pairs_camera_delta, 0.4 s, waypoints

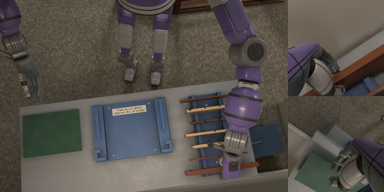R -458 -4 1092, 12 99 6, -3 -5 100, 15, tips 15 32 124, 21 62 125, 4 62 125, -12 63 122. L 307 291 1082, 0 22 98, -13 -97 22, 35, tips 15 -22 124, 21 -72 125, 4 -72 126, -12 -73 122. Base. Camera 1193, 0 -22 -98

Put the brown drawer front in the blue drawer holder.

R: position x=+0 y=+0 z=+0 rotation rx=-0.2 ry=+0.0 rz=+0.0 grip=+2 thumb thumb_x=+0 thumb_y=-1 thumb_z=+0 index index_x=+0 index_y=+1 index_z=+0 middle middle_x=+0 middle_y=+0 middle_z=+0 ring ring_x=+0 ring_y=+1 ring_z=+0 | L: position x=+0 y=+2 z=+6 rotation rx=-0.2 ry=+0.1 rz=+0.0 grip=+1 thumb thumb_x=+0 thumb_y=+0 thumb_z=+0 index index_x=+0 index_y=+0 index_z=+0 middle middle_x=+0 middle_y=+0 middle_z=+0 ring ring_x=+0 ring_y=+0 ring_z=+0 | base forward=+0 left=+0 turn_left=+0.0
